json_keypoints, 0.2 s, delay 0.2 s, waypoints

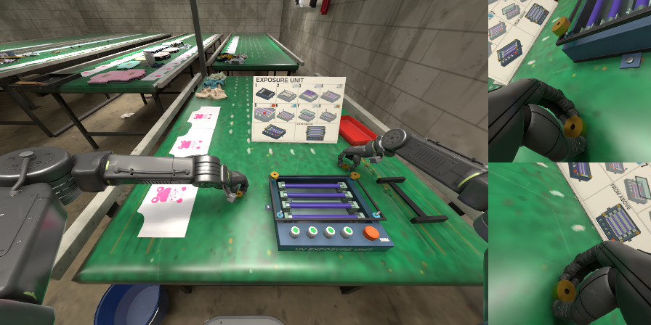R 624 -415 12, 0 0 -100, 87 50 0, 21, tips 13 21 104, 20 54 105, 5 54 105, -9 34 54, -18 33 49. L 483 19 13, 0 0 -100, -76 65 0, 21, tips 13 -23 104, 20 -57 105, 5 -56 105, -8 -34 55, -18 -33 50. Base. Head 0 42. Camera 138 -1 473, 74 0 -67, 0 -100 0
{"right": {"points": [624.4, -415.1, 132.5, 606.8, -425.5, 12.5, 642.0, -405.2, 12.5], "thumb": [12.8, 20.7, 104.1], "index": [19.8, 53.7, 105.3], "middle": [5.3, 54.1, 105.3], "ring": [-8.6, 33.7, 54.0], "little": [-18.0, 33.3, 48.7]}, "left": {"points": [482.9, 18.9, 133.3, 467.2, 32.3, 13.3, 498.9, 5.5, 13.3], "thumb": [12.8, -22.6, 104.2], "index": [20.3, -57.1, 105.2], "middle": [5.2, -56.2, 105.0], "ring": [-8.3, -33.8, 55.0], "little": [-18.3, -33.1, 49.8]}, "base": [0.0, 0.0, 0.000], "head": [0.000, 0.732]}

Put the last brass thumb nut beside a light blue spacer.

{"right": {"points": [625.1, -415.2, 141.9, 613.5, -421.6, 21.9, 635.7, -408.9, 21.8], "thumb": [13.8, 35.7, 100.2], "index": [18.9, 46.3, 103.3], "middle": [5.2, 47.6, 102.4], "ring": [-8.6, 33.6, 51.2], "little": [-16.8, 33.3, 46.2]}, "left": {"points": [483.6, 19.3, 142.7, 473.3, 27.3, 22.7, 492.7, 10.9, 22.7], "thumb": [13.8, -37.3, 100.5], "index": [19.3, -50.6, 103.2], "middle": [4.5, -48.1, 101.9], "ring": [-8.3, -33.7, 51.9], "little": [-16.7, -33.1, 46.8]}, "base": [0.4, -0.7, 0.000], "head": [-0.002, 0.732]}
